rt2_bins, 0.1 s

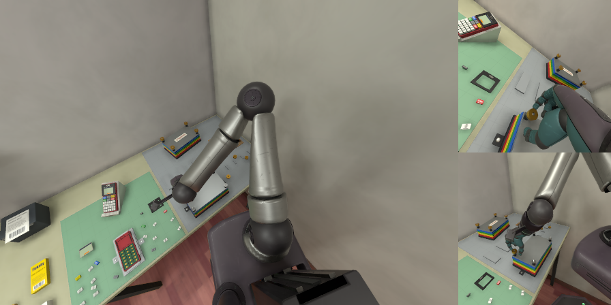R 349 264 960, 0 0 -100, 95 30 0, 24, tips 15 20 124, 15 75 125, 7 43 74, -10 40 66, -22 40 60. Base. Camera 13 133 1639, 58 -17 -80, -28 -96 0

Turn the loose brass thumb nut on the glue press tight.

0 127 125 128 128 128 128 192 128 128 128 128 128 128 128 128 128 128 128 128 128 128 128 128 128 128
